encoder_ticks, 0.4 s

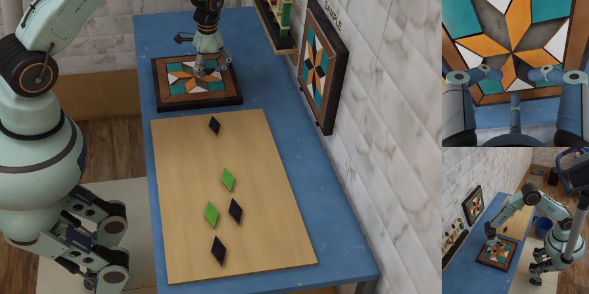R joints -29 37 95 -6 40 -16, 444 263 46, 0 0 -100, 65 76 0, 46, tips 0 -31 132, 27 15 132, -27 16 133. Torso joints 254. Base. Camera 249 -1085 1003, 13 71 -69, 99 -17 1
1716,2467,3130,1974,2507,1867,46,0,-31,132,27,15,132,-27,16,133,254,0,0,2048

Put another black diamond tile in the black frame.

1815,2415,3220,1992,2470,1846,46,0,-31,132,27,15,132,-27,16,133,254,0,0,2048
